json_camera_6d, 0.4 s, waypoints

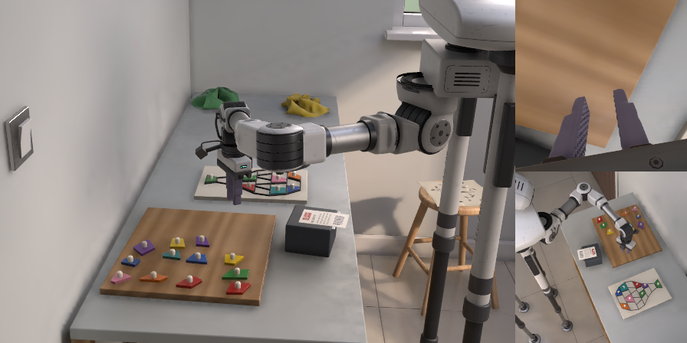R -61 67 1858, -1 92 38, -45 -35 82, 26. Base. Camera 851, 2 -92 -38
{"arm": {"position": [-0.061, 0.067, 1.858], "rotation": [-0.893, 0.163, -0.420, -0.450, -0.348, 0.823], "gripper": 0.026}, "base": [0.000, 0.000, 0.000]}

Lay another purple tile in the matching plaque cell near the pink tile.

{"arm": {"position": [-0.135, 0.128, 1.742], "rotation": [-0.889, 0.166, -0.426, -0.457, -0.345, 0.820], "gripper": 0.026}, "base": [0.000, 0.000, 0.000]}
